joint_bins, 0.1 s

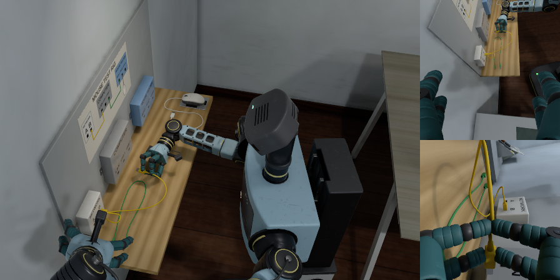R joints -8 24 27 89 104 -87 -80, 435 -310 70, 46 86 -19, 20 11 97, 0, tips 19 -4 108, 19 7 108, -19 11 108, -19 -11 108. L joints 107 51 -58 70 -51 105 -153, 475 228 509, 7 -73 -67, -94 17 -29, 112, tips 19 66 131, 19 -66 131, -19 -66 131, -19 66 131. Torso joints 682. Base. Camera 278 741 1338, -5 -70 -72, -100 4 3

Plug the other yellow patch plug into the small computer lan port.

136 127 124 117 131 122 118 0 128 128 128 128 128 128 128 128 128 128 128 128 128 128 128 128 128 128 128 255 128 128 128 128 128 128 128 128 128 128 128 128 128 128 128 128
